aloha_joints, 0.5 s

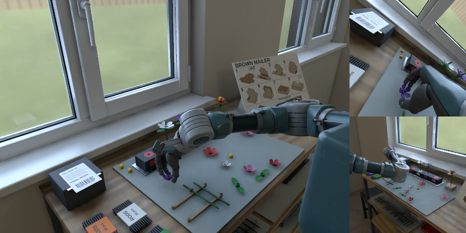R joints 71 13 -82 102 37 -87 74, 518 129 852, 0 1 -100, 98 19 0, 35, tips 15 21 125, 24 71 126, 6 71 126, -10 40 64, -21 39 57. Torso joints 619. Base. Camera -43 375 1329, 82 -40 -42, -45 -89 -3
[1.241, 0.230, -1.430, 1.786, 0.642, -1.519, 1.297, 0.36, 0.015, 0.021, 0.125, 0.024, 0.071, 0.126, 0.006, 0.071, 0.126, -0.010, 0.040, 0.064, -0.021, 0.039, 0.057, 0.619, 0.000, 0.000, 0.000]

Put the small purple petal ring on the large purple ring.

[1.398, 0.347, -1.291, 1.725, 0.908, -1.431, 0.950, 0.21, 0.015, 0.024, 0.125, 0.024, 0.071, 0.125, 0.006, 0.069, 0.125, -0.010, 0.040, 0.064, -0.021, 0.039, 0.057, 0.619, 0.000, 0.000, 0.000]
